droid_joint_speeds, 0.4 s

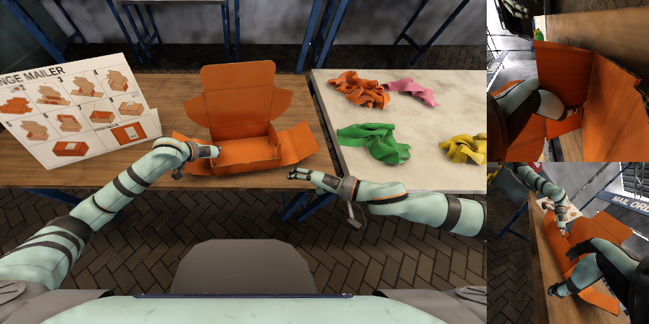R joints 17 86 -47 137 15 -7 48, 343 -177 869, 25 38 -89, 50 74 46, 64, tips 13 1 105, 18 77 106, 4 78 105. L joints 28 40 -33 114 58 -59 -35, 498 113 830, 66 3 -75, -4 100 0, 0, tips 15 -33 104, 18 -42 106, 3 -42 104. Torso joints 228. Base. Head 0 50. Camera 140 -1 1336, 52 0 -85, 0 -100 0

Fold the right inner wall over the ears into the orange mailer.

[-0.51, 0.32, 0.43, -0.65, -0.42, 1.31, -0.20, 0.20, 0.000, 0.000, 0.000, 0.000, 0.000, 0.000, 0.000, 0.000, 0.000, 0.00, 0.00, 0.00, 0.00, 0.00, 0.00, 0.00, 1.00, 0.000, 0.000, 0.000, 0.000, 0.000, 0.000, 0.000, 0.000, 0.000, 0.000, 0.000, 0.000, 0.000, 0.00, 0.00]
